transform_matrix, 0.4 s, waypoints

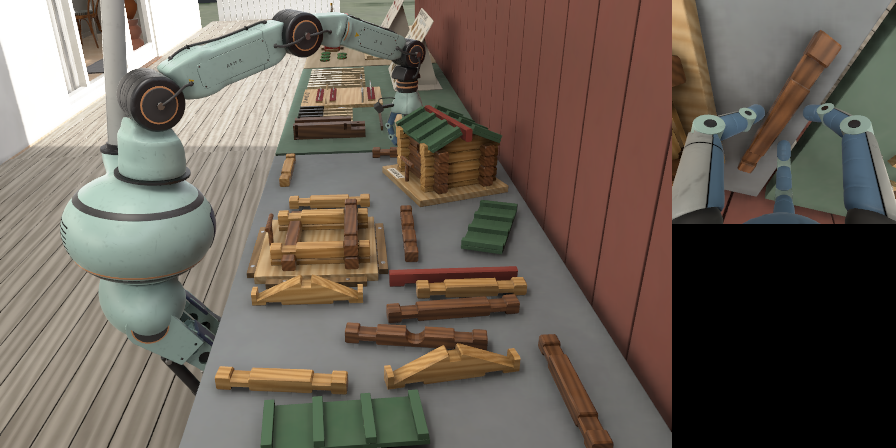R 663 104 41, 0 0 -100, 50 87 0, 51, tips 0 -34 147, 29 17 147, -29 17 147. Base. Camera -182 -1366 604, 35 83 -43, 91 -40 -5
matrix: -0.867 0.498 0.000 0.663 0.497 0.867 0.004 0.104 0.002 0.004 -1.000 0.041; gripper: 0.051; thumb: 0.000 -0.034 0.147; index: 0.029 0.017 0.147; middle: -0.029 0.017 0.147
base: 0.000 0.000 0.000

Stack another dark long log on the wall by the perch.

matrix: -0.867 0.498 0.000 0.663 0.498 0.867 0.005 0.105 0.002 0.004 -1.000 0.020; gripper: 0.033; thumb: 0.000 -0.023 0.147; index: 0.021 0.012 0.147; middle: -0.021 0.012 0.147
